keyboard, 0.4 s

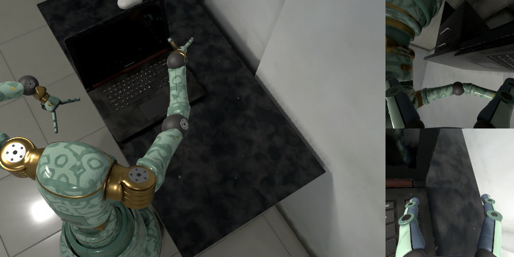R 49 1306 915, 13 59 80, 75 -58 31, 83, tips 0 -49 97, 0 49 97. L -333 1292 592, 72 57 -39, 40 11 91, 83, tips 0 73 79, 0 -72 81. Camera 1382, 6 91 40, 100 -7 0

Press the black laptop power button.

R> f19
